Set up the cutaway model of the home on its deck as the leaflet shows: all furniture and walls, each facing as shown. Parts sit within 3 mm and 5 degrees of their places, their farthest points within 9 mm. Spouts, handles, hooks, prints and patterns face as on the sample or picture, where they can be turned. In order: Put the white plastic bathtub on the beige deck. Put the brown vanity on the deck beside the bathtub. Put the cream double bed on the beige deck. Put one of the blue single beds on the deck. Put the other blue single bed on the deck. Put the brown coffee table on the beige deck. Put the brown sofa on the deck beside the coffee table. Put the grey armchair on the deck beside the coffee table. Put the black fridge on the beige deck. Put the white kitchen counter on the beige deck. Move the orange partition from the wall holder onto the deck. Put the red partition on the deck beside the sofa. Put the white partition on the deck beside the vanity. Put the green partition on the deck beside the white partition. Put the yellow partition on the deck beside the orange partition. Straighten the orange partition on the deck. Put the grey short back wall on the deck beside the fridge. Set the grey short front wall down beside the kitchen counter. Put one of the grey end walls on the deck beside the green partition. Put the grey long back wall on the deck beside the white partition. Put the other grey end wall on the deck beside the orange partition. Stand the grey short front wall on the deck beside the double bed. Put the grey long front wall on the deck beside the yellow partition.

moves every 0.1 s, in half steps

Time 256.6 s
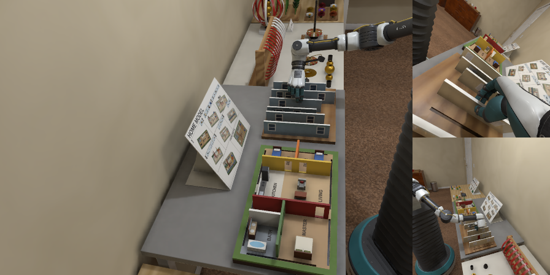C539 R582747617497599489474488404006t515536625i524557626m506558625r490541566l479539560e653676612

R502496496t501511496i499494498m500495497r500500497l501501498
Rt502516494i499493497m500493496
Rt501514495r500500497l501500497
Rt501514495i498493497r500500497l500500497
Rr500500497
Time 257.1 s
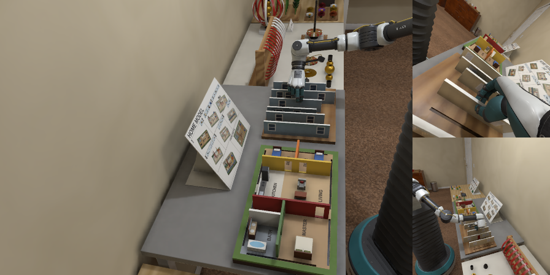C539 R582747616497599489474488404003t515538624i523557625m507557624r490541562l479539556e653676612

Rr500500497l500500498
Rt501509498l501500498
Rt504523490
hold
hold
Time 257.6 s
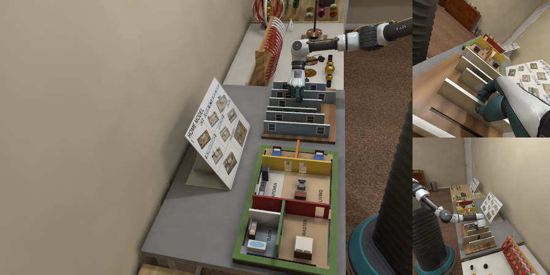C539 R582747617497599489474488404003t515540623i523558625m507558625r490540560l479540554e653676612

Rt503520491i499491497m499492497
Ri499490497
Rm499491496
hold
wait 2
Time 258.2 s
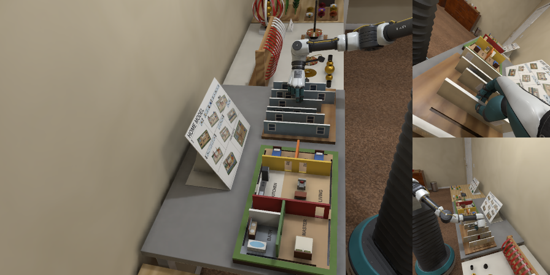C539 R582747616497599489474488404003t515541623i524558626m507558625r490540559l479540554e653676612

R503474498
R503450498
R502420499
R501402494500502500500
